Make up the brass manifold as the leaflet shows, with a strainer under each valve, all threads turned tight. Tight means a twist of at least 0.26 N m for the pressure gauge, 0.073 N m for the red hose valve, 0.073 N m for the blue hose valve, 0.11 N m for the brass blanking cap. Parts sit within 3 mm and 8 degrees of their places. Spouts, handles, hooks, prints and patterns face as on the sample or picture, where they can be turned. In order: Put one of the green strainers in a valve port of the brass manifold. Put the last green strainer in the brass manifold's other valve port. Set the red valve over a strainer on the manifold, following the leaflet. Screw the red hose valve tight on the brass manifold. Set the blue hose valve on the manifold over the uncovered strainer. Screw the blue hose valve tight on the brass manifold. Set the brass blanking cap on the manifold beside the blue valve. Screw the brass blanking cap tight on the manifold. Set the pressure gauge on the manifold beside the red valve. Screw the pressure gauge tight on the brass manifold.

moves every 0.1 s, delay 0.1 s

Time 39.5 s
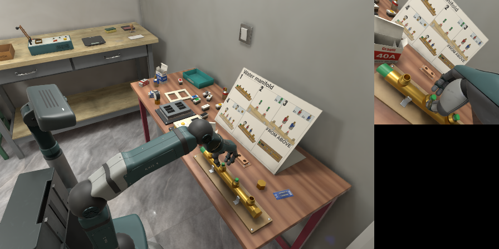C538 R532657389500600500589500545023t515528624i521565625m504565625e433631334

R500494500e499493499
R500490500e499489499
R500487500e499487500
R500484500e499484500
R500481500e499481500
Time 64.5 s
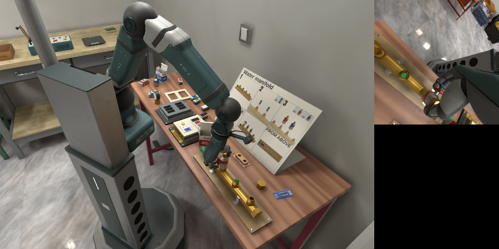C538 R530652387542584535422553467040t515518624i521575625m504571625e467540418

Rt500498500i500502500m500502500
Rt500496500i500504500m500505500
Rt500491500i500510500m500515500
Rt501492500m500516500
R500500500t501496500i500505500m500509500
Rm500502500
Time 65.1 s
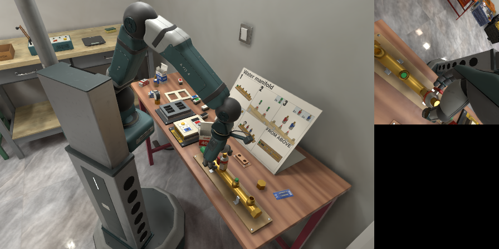C538 R530652387542584535422553467059t514509624i521584625m504583625e467541418

hold
Rm500499500
R499500500
R499500499500501500500
R499498499
R499494500
R499487500500499500500
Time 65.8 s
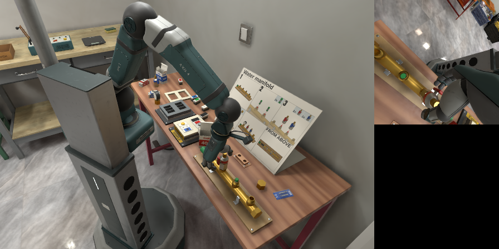C538 R530652387542584535422553467061t515509624i521585625m504585625e467540418

R500479499500497499500
R501476495499492496500
R502478491499483493500
R505485487497472489500
R509494484494462487500
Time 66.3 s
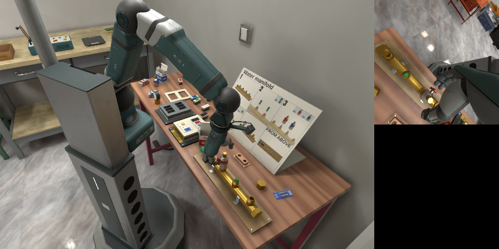C538 R530642385542582539430557457061t515509624i521585625m504585625e461538420

R512500482490455486500
R514501484487452487500
R515499487484450489500
R516497490481450490500
R516496494479450492500
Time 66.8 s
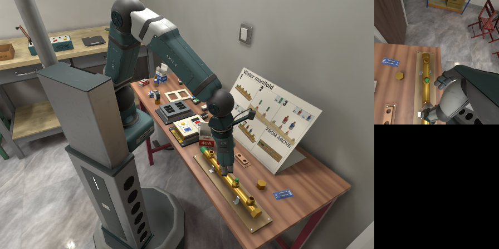C538 R535640378525582551488555417061t515509624i521585625m504585625e459537420

R515495499477451494500
R513497503476454496500
R510500506476459497500
R507506507479467498500
R504513506484476499500
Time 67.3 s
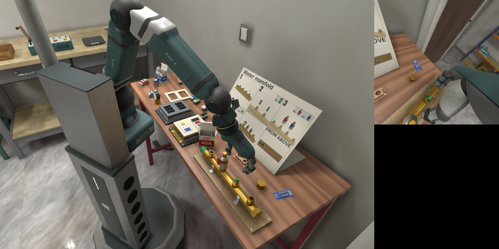C538 R542639376497598520571516432061t515509624i521585625m504585625e457536422

R502518505491486499500
R501519504496494500500
R500515503
R500510502
R500505501500500500500
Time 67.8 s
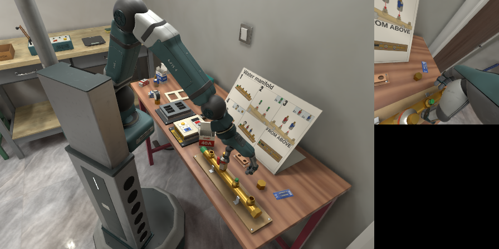C538 R543647377495600503586506449061t515509624i521585625m504585625e460537422

hold
hold
hold
R495500500500501500500
R489500500
R484500504500501500500
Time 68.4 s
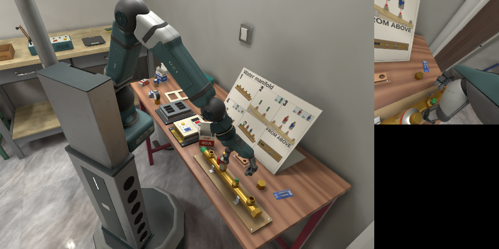C538 R543649377495600503586506450061t515509624i521585625m504585625e460537421

R484500509
R488501516500498500500
R494501523500496500500
R504500525500494500500
R514500522500494500500
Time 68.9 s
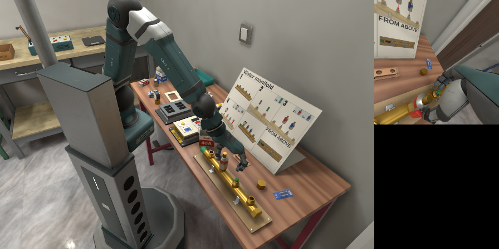C538 R536649384496600502587505451061t514509624i521585625m504585625e455535425

R522501513500495500500
R525501504
R522500492
R516501483500502500500t500502501
R506500476500504500500
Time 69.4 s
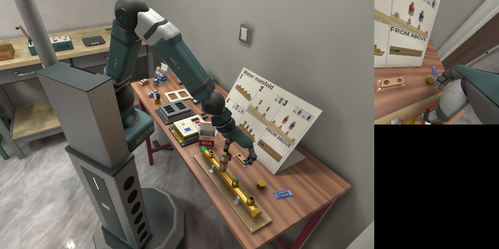C538 R545649389495600502590505457063t515508624i521585625m504585625e461537424

R495500475500506500500
R485500479500506499500
R478500487500505500500t498501500
R475500499t498500499
R477501509
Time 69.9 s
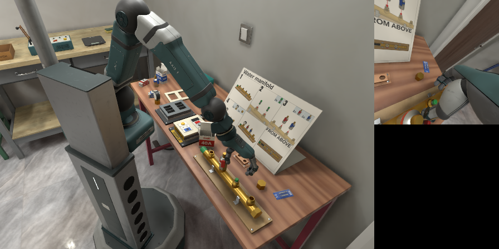C538 R542649378496600503586505449060t516510625i521585625m504585625e460537421

R485501518500498500500
R495500524500495500500t500498500
R506500525500494500500
R516501521500494500500t501498500
R523501511500495500500
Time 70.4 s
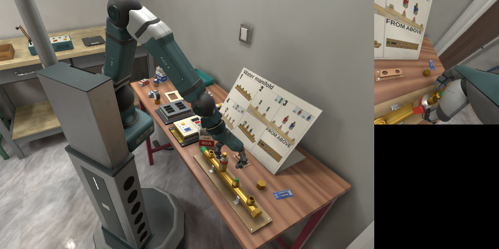C538 R536649385495600502588505452061t513509624i521585625m504585625e455535426

R525501502t502500500
R522500490500500500500t501502500
R515500481500503500500t500503500
R503500476500505500500t499504500
R493501476500506499500
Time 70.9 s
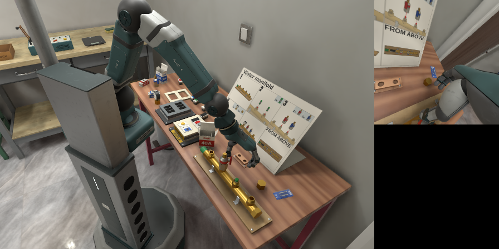C538 R547649385495600502589506456063t517507624i521585625m504585625e463538423

R483500481500505499500t499501500
R477500489500504500500
R475500500t498499500
R478500511
R487500520500497500500
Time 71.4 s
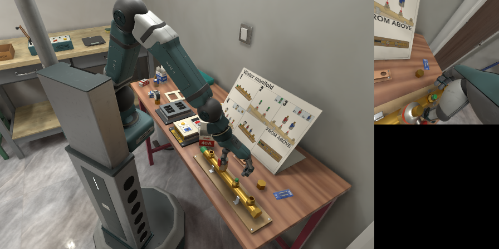C538 R540650378495600503586505449060t516510624i521585625m504585625e459536422

R497501525500495500500t500498500
R509501524500494500500
R518501519500494500500
R524500510500496500500
R525500499500498500500t502501500
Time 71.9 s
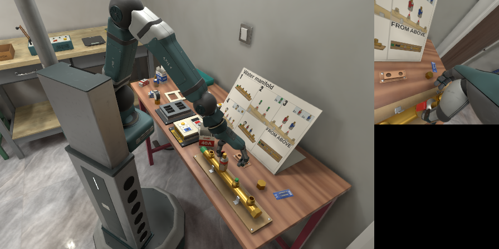C538 R539650389495600502589505456063t514507624i521585625m504585625e457535426

R520501488500501500500
R513501480500503500500t500503500
R501500476500505500500
R491500477500505500500
R485500483500505500500t498502501
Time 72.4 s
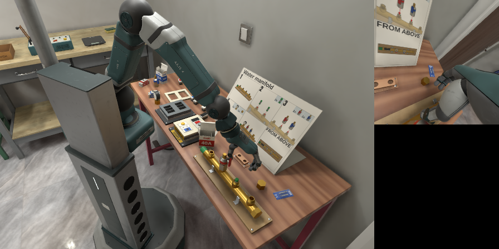C538 R547650383495600503589506455062t517508624i521585625m504585625e463538422

R482500490500504500500
R484500497
R486500500499501500500t499499500
R490500502
R493501503500500500500t498496499
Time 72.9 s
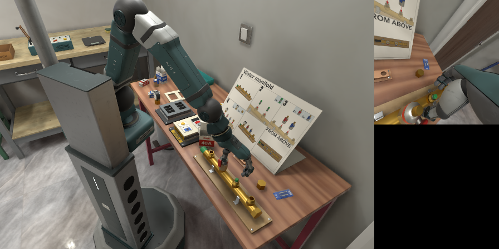C538 R540650378495600503586506449058t516512625i521585625m504585625e459537422

R496501503t497495499
Rt497493499
Rt497491499
Rt497490499
Rt497489499
R499501501t497488500
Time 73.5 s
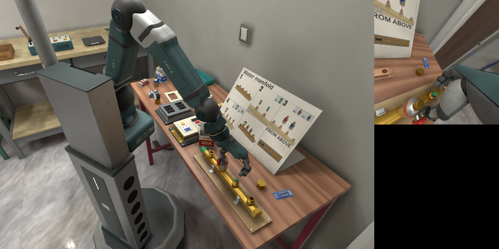C538 R538650378496600503585505448056t515514624i521585625m504585625e458536422

R501501501t498487500
R503500499t499488500
R505498498t501489499
R505491498
R505482499t502495499
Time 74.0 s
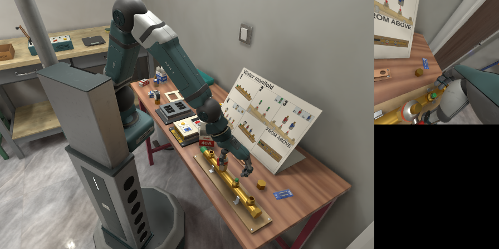C538 R540649377495600503585505448067t512504624i521585625m504585625e459537422

R502469502t503499500
R499460507501500500500t502504501
R494461517503501500500t501507501
R490468527505503500500t500507501
R486482539508505500500
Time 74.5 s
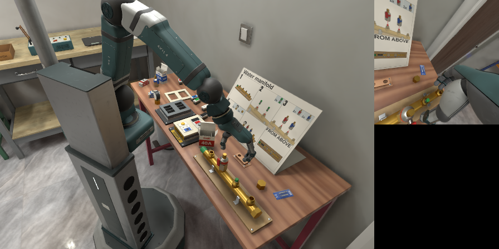C538 R539632382496600505585506448065t515505624i521585625m504585625e450533427

R483495548510506500500
R482503554511506501500
R481506556511506502500
R481507558511505502500
R482507559511504502500
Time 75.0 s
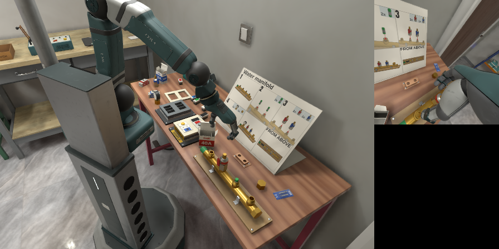C538 R530631408496597523579517441062t515509625i521585625m504585625e437531436

R482508559510503503500
R481508559510502504500
R481507560509500504500
R480506561508498504500
R480507561507497505500
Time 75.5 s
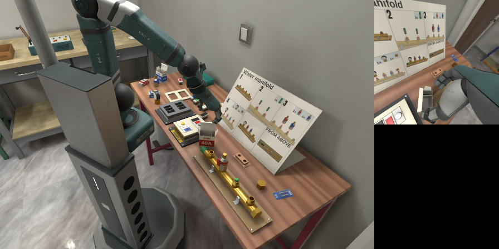C538 R521634435493592538576529442062t515509625i521585625m504585625e426531439

R481507562507496506500
R481507563506495506500
R481506563505495505500
R478506563505495506500
R476507563504495506500
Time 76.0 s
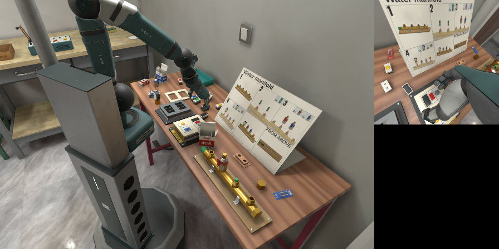C538 R511637465482587546576542451062t515509625i521585625m504585625e424531436

R474507562503495506500
R472507561502495507500
R469507560502495507500
R467507560501496506500
R467506561501496506500
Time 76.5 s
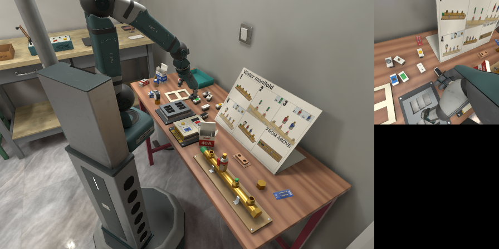C538 R498641495468582548575553459062t515509625i521585625m504585625e432531438

R466506561500497506500
R466507560499498506500
R465507559498499505500
R465507559498501505500
R464507558497503505500
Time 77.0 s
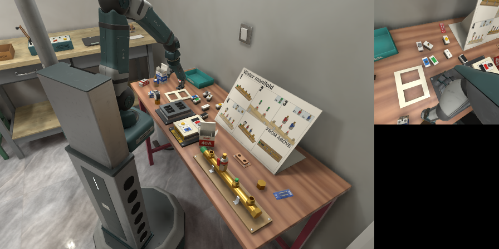C538 R481644525458579545570560462062t515509625i521585625m504585625e441532451

R464508558497504504500
R464508558497505503500
R464508557496506503500
R465508555496507503500
R468508550496507502500
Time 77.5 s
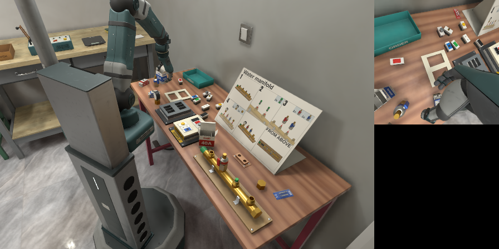C538 R462648557455579543561562451062t515509625i521585625m504585625e444539473

R473507542497507501500
R481506529498505501500
R489504517499503500500
R496502507
R499501502
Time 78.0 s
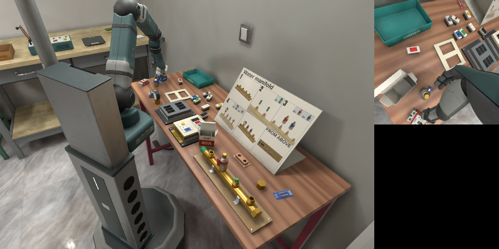C538 R451651573458580543555560442062t515509625i521585625m504585625e441548488

hold
hold
R500503500
R500507500
R501513500
R501519500
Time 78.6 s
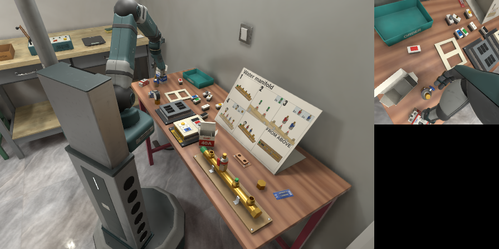C538 R451653574458580543556560443062t515509625i521585625m504585625e441549489

R500525500
R499528500
R499525500
R500520501
R500512501
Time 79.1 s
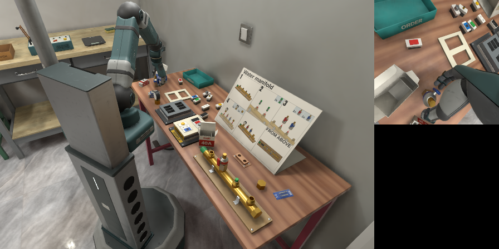C538 R451666574458580543556560443062t515509625i521585625m504585625e442553495

R499506501
hold
R500500500500499500500
hold
R500500500500500500500
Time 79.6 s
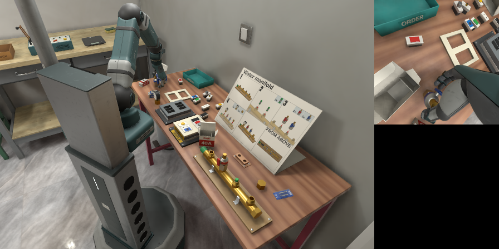C538 R451668574458580543556560443062t515509625i521585625m504585625e442555496

R500500500t500503500i500495500m500495500
hold
Ri500495500m500495500
Rt500503500i500495500m500495500
Rt500504500i500495500m500495500
Ri500495500m500495500
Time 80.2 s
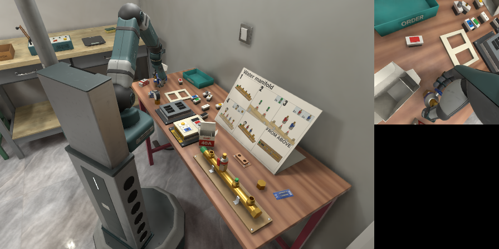C538 R451668574458580543556560443053t515512625i521579625m504579625e442555496

Rt500499500i500495500m500495500
Ri500495500m500495500
Rt500503500i500498500m500500499
Rt500509499i500498499m500500499
Rt501514498i499496499m500499499
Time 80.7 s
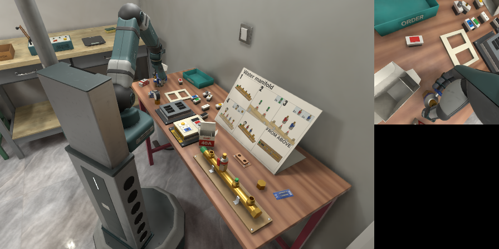C538 R451668574458580543556560443047t515511625i521574626m504574625e442555496

Rt501511499i499494499m500497500
Rt500509499i499492499m500494499
Ri500491499
hold
hold
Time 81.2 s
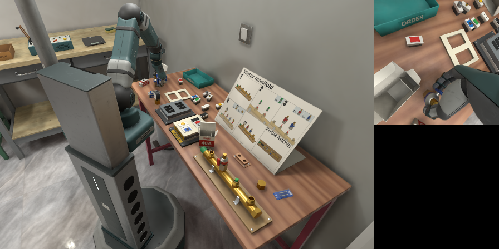C538 R451668574458580543556560443042t515517624i521574626m504575625e442555496

R500497499
R502494498
R506490491500501500500
R511486481500503500500
R519483468500505500500
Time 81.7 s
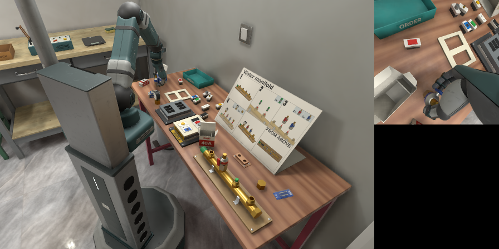C538 R452666573458580543556560443042t515517624i521574626m504575625e443553495

R526482457500506500500
R530483450500507500500
R532484446500509500500
R532484444499511500500
R533484443499512500500
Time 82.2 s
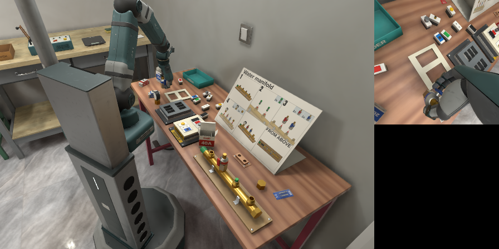C538 R467657548465580549547561436042t515517624i521574626m504575625e445541477

R532484444499512500500
R532485444499513500500
R532485443499515500500
R531486443500516500500
R531486443500517500500
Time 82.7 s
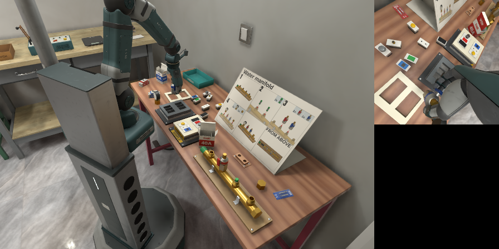C538 R484649518478580556530560426042t515517624i521574626m504575625e444533455

R531486443499518500500
R530486444499519501500
R530487444500520501500
R529487443500521500500
R527486442500521500500
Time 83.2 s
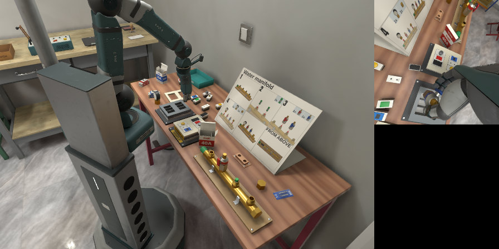C538 R500642488497580560504560420042t515517624i521574626m504575625e437531441

R524486442500521500500
R522486441500521500500
R520487440500521500500
R520486440500521500500
R519486440500521500500
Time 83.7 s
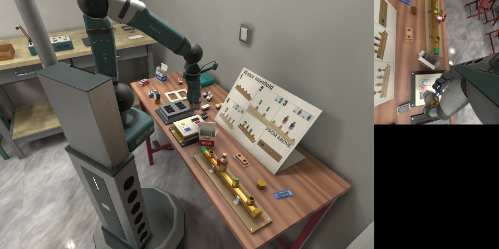C538 R512635457520580557474560424042t515517624i521574626m504575625e430531437

R520486440500520500500
R520487440500519500500
R520486440500518500500
R520486439500517500500
R520485440500516500500
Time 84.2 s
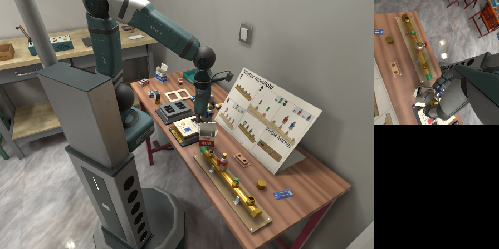C538 R522628425537580547450560438042t515517624i521574626m504575625e434531438

R520484440500515500500
R519484439500513499500
R519484439500512499500
R519486440500511500500
R517492445500509500500
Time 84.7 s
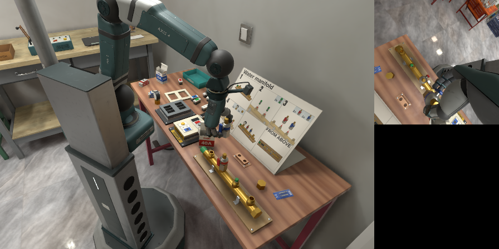C538 R532620393547580537436560451042t515517624i521574626m504575625e447532431

R515500452500508499500
R512513464499506499500
R510526475500504499500
R508537484
R505543489500502500500
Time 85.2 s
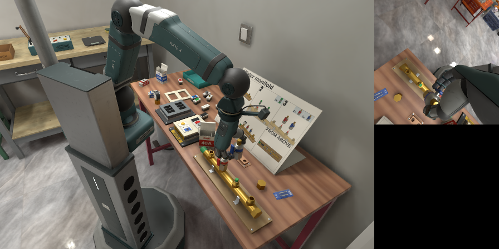C538 R538624374551580532432560458042t515517624i521574626m504575625e459537420

R503541492
R503535494
R502525496
R500516497
hold
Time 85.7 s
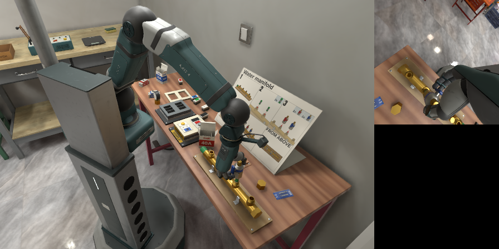C538 R540644369551580531431560459042t515517624i521574626m504575625e467542413

R500501500
hold
R500500500
hold
hold
R500501499
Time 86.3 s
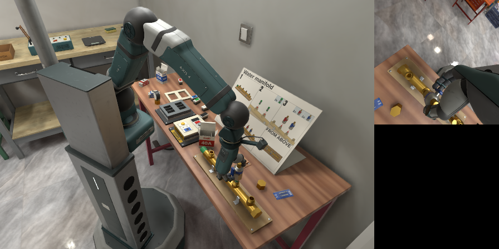C538 R540645369551580531431560459042t515517624i521574626m504575625e468543413

R501503499
R501506499
R500508500
R499509500
R500509500
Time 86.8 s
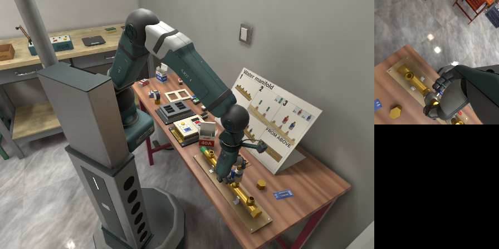C538 R540648369551580531431560459042t515517624i521574626m504575625e469543412

R501508500500499500500
R500506500
R500504500500500500500
R500502501500503500500
R499501501500507500500
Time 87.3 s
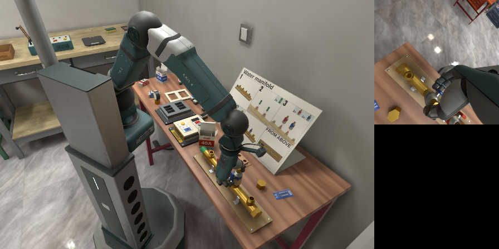C538 R540652369551580531431560459042t515517624i521573626m504574625e471545411

R499501502500511500500
R499501502500513500500
R499501502500513500500
R499500502500511500500
R499500501500506500500
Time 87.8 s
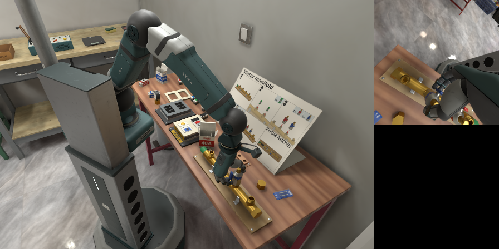C538 R540652369556580520424560474042t515516624i521572625m504574625e470544412

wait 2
R500501500t501504500i499497499m500498499
Rt500501500i500499500m500499500
Rt500498500i500502500m500502500
Rt500496500i500504500m500505500
Rt500492500i500513500m500511500
Rt500491500m500509500
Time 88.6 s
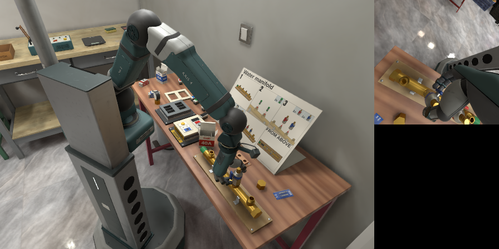C538 R540652369557580518423560476047t515513624i521574625m504576625e470544412

Rt500495500i500507500
Rt500501500
R500500500500501500500
R499500500
hold
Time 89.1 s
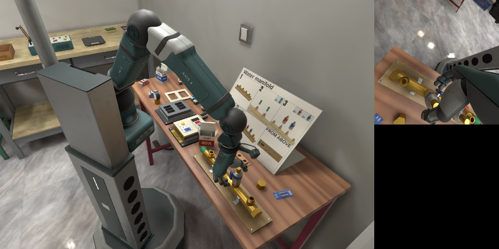C538 R540652369557580518423560477062t515508624i521585626m504585625e470544412

R498499500
R498496500
R499491500
R499484499500499500500
R500477497499496499500
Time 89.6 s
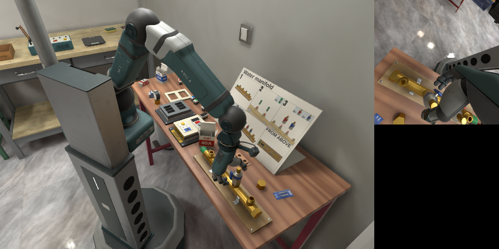C538 R539650369557580518423560477061t515509624i521585626m504585625e469543413

R501475494498488497500
R502479490496479495500
R504487485493468494500
R507495481489459493500
R510499481486453493500
